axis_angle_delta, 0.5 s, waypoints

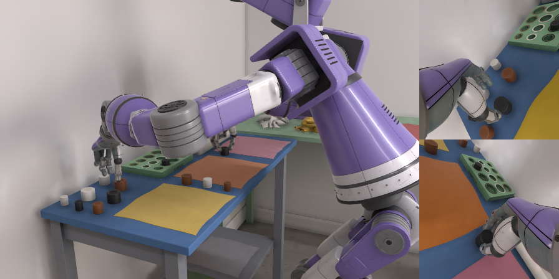R 473 -226 31, 0 0 -100, 78 62 0, 27, tips 14 24 125, 24 65 126, 7 67 125, -10 40 59. L 553 302 87, 0 0 -100, -93 37 0, 55, tips 15 -12 124, 24 -82 125, 6 -82 125, -10 -40 66. Base. Camera -226 1071 484, 49 -83 -27, -86 -50 -2

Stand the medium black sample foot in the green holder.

right position: 0.3 0.7 4.3; rotation: -0.44 0.86 0.27 0.3; gripper: 1.2; thumb: 0.2 1.3 -0.3; index: -0.2 -0.9 -0.2; middle: -0.1 -0.4 -0.1; ring: 0.0 0.1 -0.2
left position: 0.0 0.0 0.0; rotation: 0.09 -0.16 0.98 0.9; gripper: 5.5; thumb: 0.0 0.0 0.0; index: 0.0 -0.1 0.0; middle: 0.0 0.0 0.0; ring: 0.0 0.0 0.0
base: 0.0 0.0 0.0
